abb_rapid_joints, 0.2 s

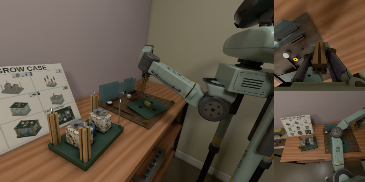R joints 10 111 89 69 71 97 -36, 643 -437 126, 0 0 -100, -70 -71 0, 22. Torso joints 616. Base. Camera 401 586 395, 27 -90 -34, -94 -32 11
MoveAbsJ [9.6,110.8,89.4,69.5,70.7,97.4,-35.8], vmax, fine, tool0;
g_MoveTo 21.9;
Set_torso [615.6];
Set_base [0.0,0.0,0.0];

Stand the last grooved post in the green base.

MoveAbsJ [4.7,114.1,86.2,72.4,67.9,100.2,-35.8], vmax, fine, tool0;
g_MoveTo 11.1;
Set_base [0.0,0.1,0.0];
